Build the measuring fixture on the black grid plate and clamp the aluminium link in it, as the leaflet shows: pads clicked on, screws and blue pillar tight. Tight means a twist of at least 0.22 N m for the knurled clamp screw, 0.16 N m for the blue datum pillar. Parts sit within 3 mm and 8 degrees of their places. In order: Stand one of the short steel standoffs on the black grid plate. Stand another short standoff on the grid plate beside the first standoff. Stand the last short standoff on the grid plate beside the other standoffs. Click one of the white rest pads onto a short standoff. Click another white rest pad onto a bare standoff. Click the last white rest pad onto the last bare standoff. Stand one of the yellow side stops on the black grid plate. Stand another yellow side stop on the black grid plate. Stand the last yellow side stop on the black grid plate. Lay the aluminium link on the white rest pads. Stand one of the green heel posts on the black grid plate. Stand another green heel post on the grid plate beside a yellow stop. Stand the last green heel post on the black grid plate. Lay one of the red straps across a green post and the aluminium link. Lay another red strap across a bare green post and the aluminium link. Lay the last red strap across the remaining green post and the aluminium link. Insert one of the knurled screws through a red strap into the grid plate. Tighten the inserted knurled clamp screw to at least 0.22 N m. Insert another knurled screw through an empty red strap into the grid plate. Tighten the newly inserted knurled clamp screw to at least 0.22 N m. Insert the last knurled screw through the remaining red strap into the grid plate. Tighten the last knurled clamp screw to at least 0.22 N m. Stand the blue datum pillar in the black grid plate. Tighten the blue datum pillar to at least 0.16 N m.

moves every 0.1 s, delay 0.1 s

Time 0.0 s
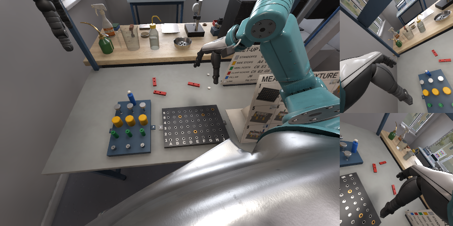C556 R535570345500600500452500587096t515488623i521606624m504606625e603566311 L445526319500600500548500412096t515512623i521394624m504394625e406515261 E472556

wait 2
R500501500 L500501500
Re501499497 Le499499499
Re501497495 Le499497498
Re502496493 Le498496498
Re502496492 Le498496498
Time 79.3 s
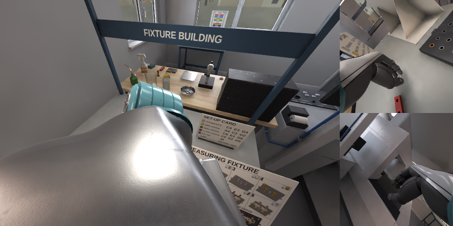C546 R632571183556582510581443515026t515526625i524567625m506567626e552580119 L510668362500600501415500552008t515466625i524443626m506443625e454597319 E580546

L460494463499502500500
L460494463500502500500
L460494463500502500500
L460494463499502500500
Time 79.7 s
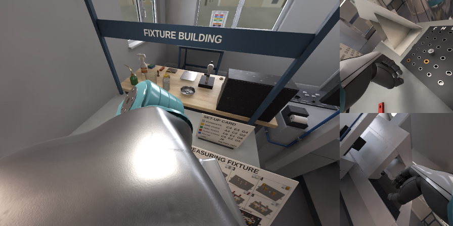C546 R632571183556583510581443515026t515526625i524567625m506567626e552580119 L495666348500600501416500554008t515466625i524443626m506443625e444594307 E580546

L460494463499502500500
L460495463499502500500
L460495464500502500500
L463497466500502500500
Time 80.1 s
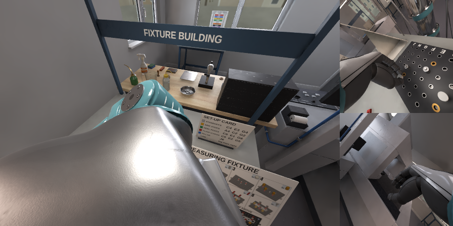C546 R632571183556582510581443515026t515526625i524567625m506567626e552580119 L478664332500600500417500556008t515466625i524443626m506443625e433587291 E580546

L474506476
L486514487499501500500
L495512496
L499505499
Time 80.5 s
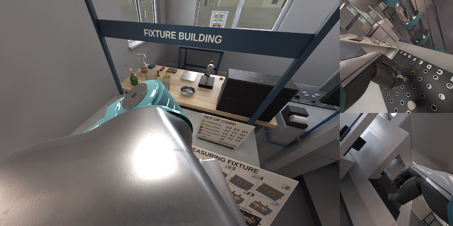C546 R632571183556582510581443515026t515526625i524567625m506567626e552580119 L467666321500600500419500558008t515466625i524443626m506443625e430582282 E580546

hold
hold
L500500500
hold
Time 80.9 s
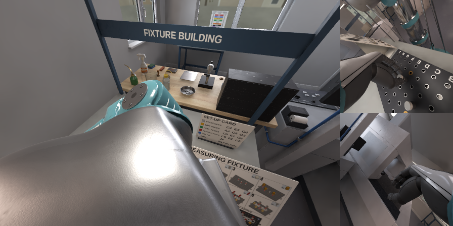C546 R632571183556582510581443515026t515526625i524567625m506567626e552580119 L467667321500600500419500558008t515466625i524443626m506443625e430582282 E580546

hold
L501501500
L501502500
L501503501
L500503501
L500502500i499505498m500503499
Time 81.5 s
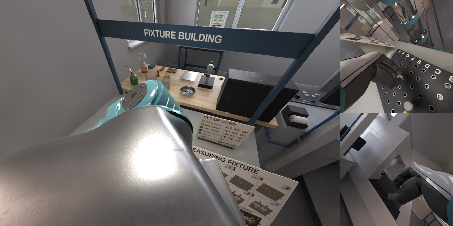C546 R632571183556582510581443515026t515526625i524567625m506567626e552580119 L467667321500600500419500558008t515466625i524443626m506443625e431583282 E580546

L500501500
L500501500
L500501500
L500501500
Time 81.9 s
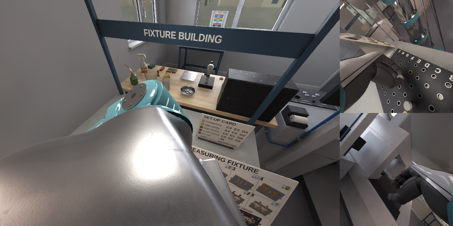C546 R632571183556583510581443515026t515526625i524567625m506567626e552580119 L467668322500600500419500558008t515466625i524443625m506443625e431583283 E580546

hold
hold
L500502500
L499503500
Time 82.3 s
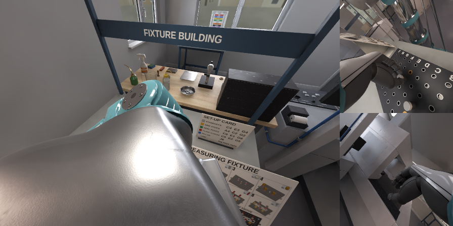C546 R632571183556583510581443515026t515526625i524567625m506567626e552580119 L467668322500600500419500558008t515466625i524443625m506443625e431583283 E580546

L499504500
L500504500
L500504500
hold
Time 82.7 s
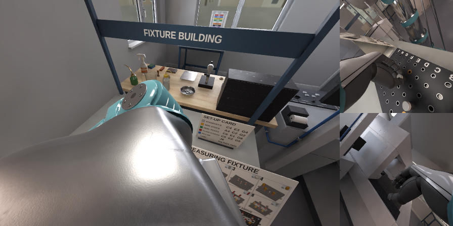C546 R632571183556583510581443515026t515526625i524567625m506567626e552580119 L467669322500600500419500558008t515466624i524443625m506443625e431584283 E580546

L499503500
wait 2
L499500500
L499497500
L500496500
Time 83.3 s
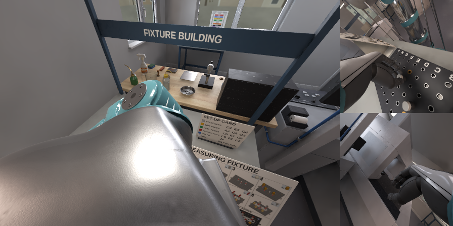C546 R632571183556583510581444515026t515526625i524567625m506567626e552580119 L467669321500600500419500558008t515466624i524443625m506443625e431584283 E580546

L500496500
hold
L500498500
L500499500
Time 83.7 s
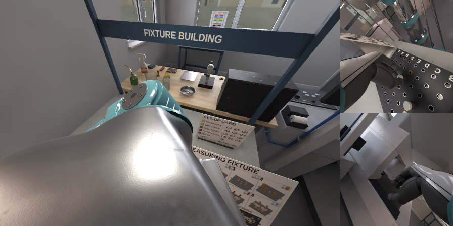C546 R632571183556583510581443515026t515526625i524567625m506567626e552580119 L467668321500600500419500558008t515466624i525443625m506443625e431583282 E580546

hold
hold
L500502500
L500504500
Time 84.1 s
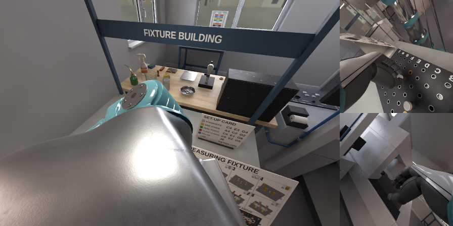C546 R632571183556582510581443515026t515526625i524567625m506567626e552580119 L467668321500600500419500558008t515466624i524443625m506443625e431583282 E580546

L500504500
L500503500
hold
hold
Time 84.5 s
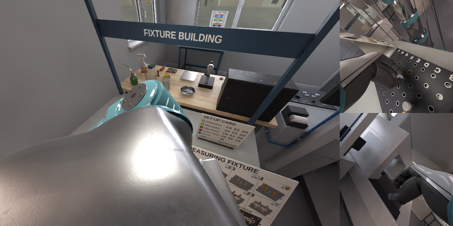C546 R632571183556583510581443515026t515526625i524567625m506567626e552580119 L467669321500600500419500558008t515466624i524443625m506443625e431584283 E580546

Lt501494499i499504499
Lt500498500i500501500m500501500
Lt500501500i500499500m500499500
Lt500501500i500499500m500498500
Lt500502500i500498500m500498500
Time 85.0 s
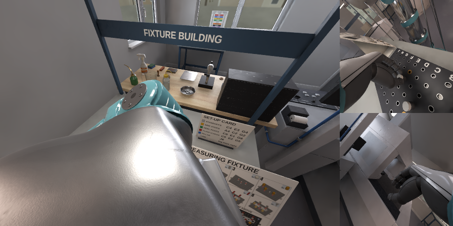C546 R632571183556583510581443515026t515526625i524567625m506567626e552580119 L467669321500600500419500558010t515467625i525442626m506442625e431584283 E580546

Lt500502500i500498500m500497500
Lt500505500i500494500m500493500
Lt500506500i499492500m500492500
hold
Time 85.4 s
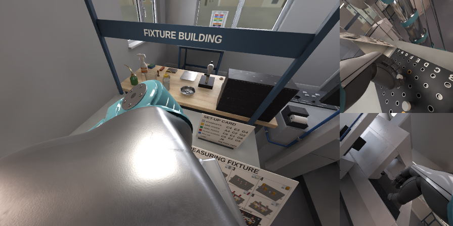C546 R632571183556583510581443515026t515526625i524567625m506567626e552580119 L467669321500600500419500558016t515470625i525439626m506438625e431584283 E580546

hold
hold
hold
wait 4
L500498500
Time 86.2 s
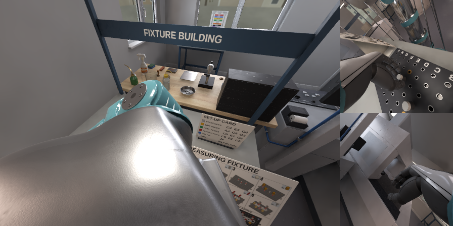C546 R632571183556582510581443515026t515526625i524567625m506567626e552580119 L467669321500600500419500558027t515474625i524433626m506432625e431584283 E580546

L501490500e499498495
L504480501500499500500
L517474505500498500500
L530472509500496500500
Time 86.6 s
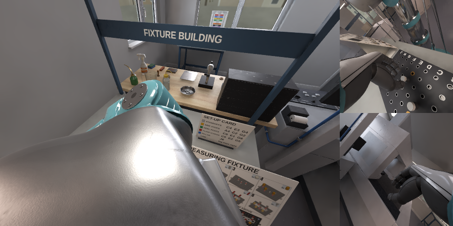C546 R632571183556582510581443515026t515526625i524567625m506567626e552580119 L470662322500600500418500557027t515474625i524433626m506432625e430582281 E580546

L540474512500495500500
L545476513500494500500
L547478513500493500500
L547478513500493499500
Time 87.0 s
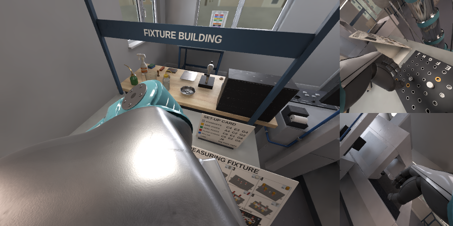C546 R632571183556583510581443515026t515526625i524567625m506567626e552580119 L488652328499600500413499550027t515474625i524433626m506432625e432585286 E580546

L547478513500494499500e513516520
L546477513500494500500e516518523
L546478513500494500500
L547478513500494499500
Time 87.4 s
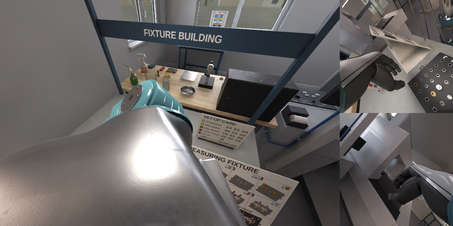C546 R632571183556583510581444515026t515526625i524567625m506567626e552580119 L505643333499600500410499543027t515474625i524433626m506432625e436590294 E580546

L547477514500494499500
L546477513500493500500
L546478513500493500500
L546478513500494499500e534512532
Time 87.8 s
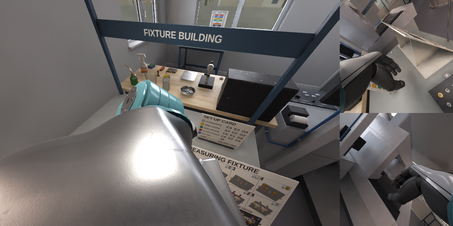C546 R632571183556582510581443515026t515526625i524567625m506567626e552580119 L527632339499600500406499533027t515474625i524433626m506432625e449597311 E580546

L546477513500494499500e538510532
L547477513500494500500e539506533
L547478513500494500500e540502533
L546478514500493499500e541499530
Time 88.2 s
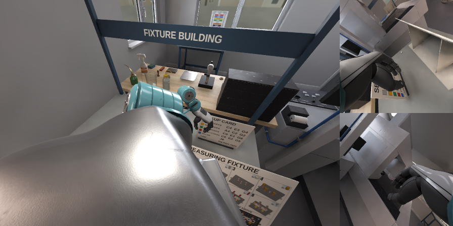C546 R632571183556582510581443515026t515526625i524567625m506567626e552580119 L547623345499600500403499525027t515474625i524433626m506432625e465600325 E580546

L546477513500493499500e542497528
L546477513500494499500e544493527
L546477513500494500500e544490524
L546478513501494500500e544488521
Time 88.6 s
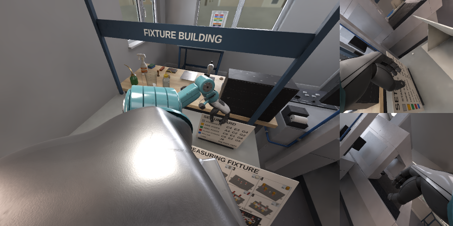C546 R632571183556583510581444515026t515526625i524567625m506567626e552580119 L564614350500600499401500517027t515474625i524433626m506432625e479598335 E580546

L542480512501494499500
L535483510500495499500
L520489505
L507496502
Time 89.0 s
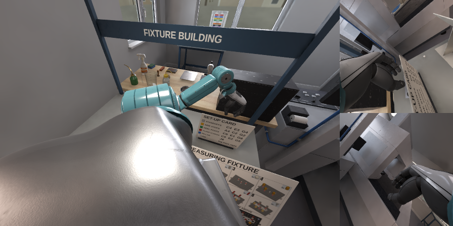C546 R632571183556583510581444515026t515526625i524567625m506567626e552580119 L581606355499600499400499509027t515474625i524433626m506432625e498592343 E580546

hold
hold
B500500499
B503496490
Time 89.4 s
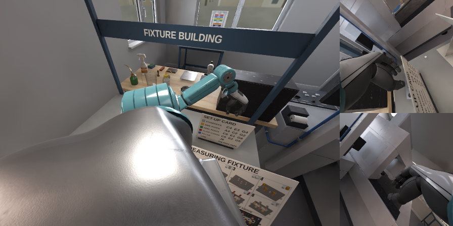C546 R632571183556582510581443515026t515526625i524567625m506567626e552580119 L581606355500600500400500509027t515474625i524433626m506432625e498592343 E580546

B507489473
B511482456
B513478445
B514476440
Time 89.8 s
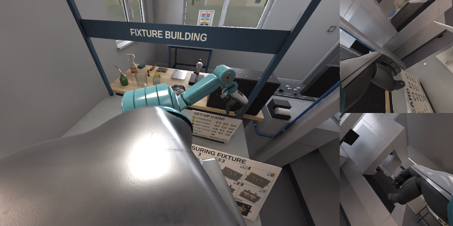C546 R632571183556582510581443515026t515526625i524567625m506567626e554580121 L581606355500600499400500509027t515474625i524433626m506432625e494592344 E580546

B514476442
B512480451
B508486465
B503494483
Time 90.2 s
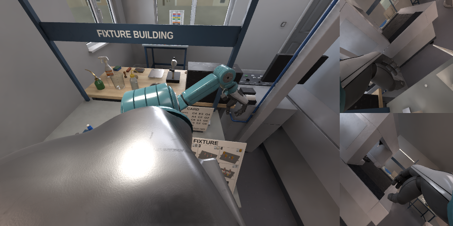C545 R632571183556583510581444515026t515526625i524567625m506567626e551580120 L581606355499600500400499509027t515474625i524433626m506432625e497592344 E580546

hold
hold
hold
hold
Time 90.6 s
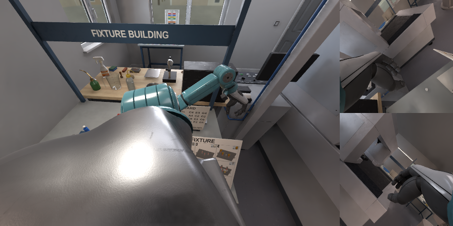C546 R632571183556582510581443515026t515526625i524567625m506567626e553580118 L581606355500600500400500509027t515474625i524433626m506432625e498592342 E580546

L501500498
hold
hold
hold
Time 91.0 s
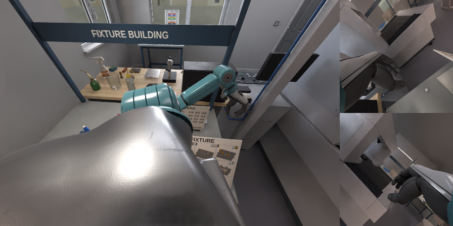C546 R632571183556582510581443515026t515526625i524567625m506567626e552580119 L581606355500600500400500509027t515474625i524433626m506432625e498592343 E580546

hold
hold
Le497496504
Le489487513
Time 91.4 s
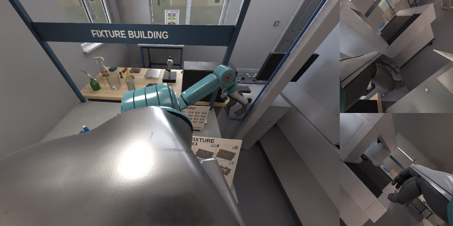C546 R632571183556583510581443515026t515526625i524567625m506567626e552580119 L581606355500600500400500509027t515474625i524433626m506432625e498592343 E580546

Le483477521
Le482471523
Le483469522
Le486466521
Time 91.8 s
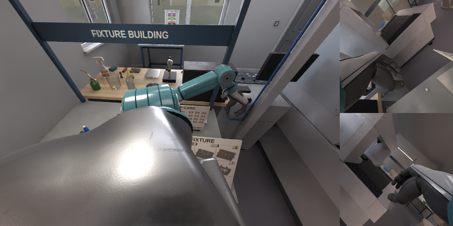C546 R632571183556582510581443515026t515526625i524567625m506567626e552580119 L581606355500600500400500509027t515474625i524433626m506432625e492584350 E580546

Le488465519
Le490464517
Le493465514
Le496477508
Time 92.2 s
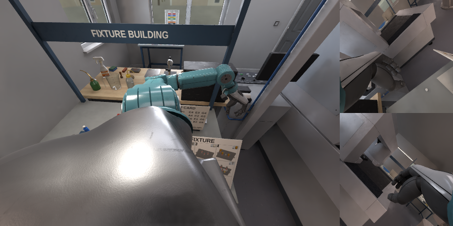C546 R632571183556583510581443515026t515526625i524567625m506567626e552580119 L581606355500600500400500509027t515474625i524433626m506432625e486565360 E580546

hold
hold
hold
L500518500
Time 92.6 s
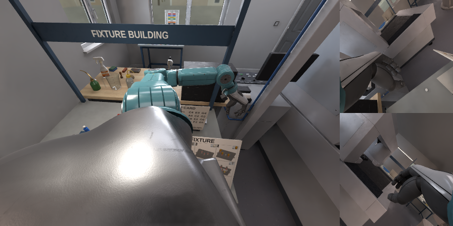C546 R632571183556583510581443515026t515526625i524567625m506567626e552580119 L581606355500600500400500509027t515474625i524433626m506432625e486563360 E580546

L500536500
L500547500
L500550500
L500551499
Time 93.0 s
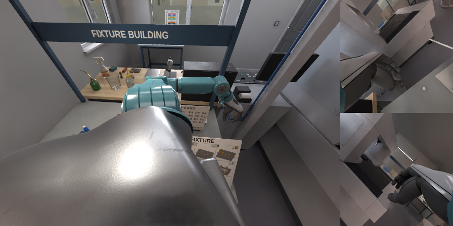C546 R632571183556583510581444515026t515526625i524567625m506567626e552580119 L581624355500600499400500509027t515474625i524433626m506432625e486572357 E580546

L500551499
L501551500
L501551500
L500551499
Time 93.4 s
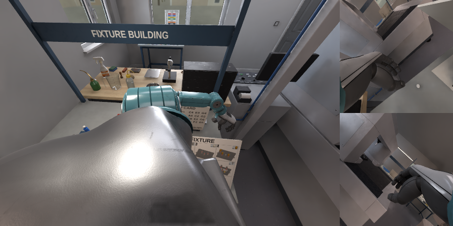C546 R632571183556583510581444515026t515526625i524567625m506567626e552580119 L581643355500600499400500509027t515474625i524433626m506432625e487581352 E580546

L500551499
L500548499501499500500
L500544500
L500534500
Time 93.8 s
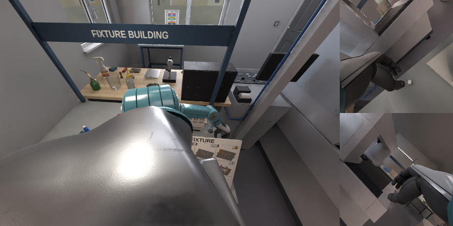C546 R632571183556583510581444515026t515526625i524567625m506567626e552580119 L581667354499600500400499508027t515474625i524433626m506432625e493592343 E580546

L500523500
L500512500
L500505500
hold
